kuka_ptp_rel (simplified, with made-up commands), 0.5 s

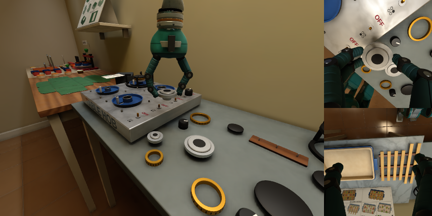R joints -15 89 56 125 -70 115 125, 237 -435 274, 0 0 -100, 0 100 0, 126, tips 0 -75 146, 12 74 147, -12 74 147. L joints 84 80 -75 111 -85 82 10, 427 299 128, -1 1 -100, 77 -64 -2, 50, tips 0 34 145, 12 -33 147, -12 -33 147. Torso joints 477. Base. Head 45 26. Camera 173 65 241, 63 64 -44, 71 -71 0

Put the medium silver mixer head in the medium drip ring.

L: PTP_REL {A1 -7.27, A2 14.55, A3 1.02, A4 -3.52, A5 2.99, A6 -3.53, A7 -19.04}
L: GRIP(35.4)
